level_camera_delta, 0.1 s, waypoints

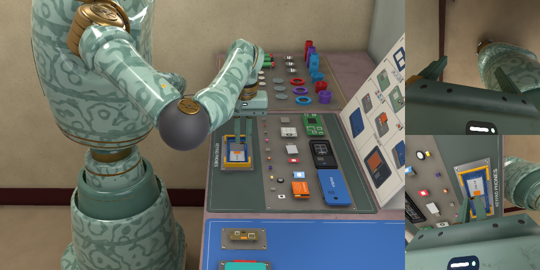R 79 576 947, -1 100 0, -100 -1 5, 13. L -129 863 1463, -1 100 -1, -3 -1 -100, 110. Base. Camera 1433, -2 51 86, 100 4 0

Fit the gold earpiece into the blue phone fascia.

R485513462499500500498 L500500500500500500500 B500500500
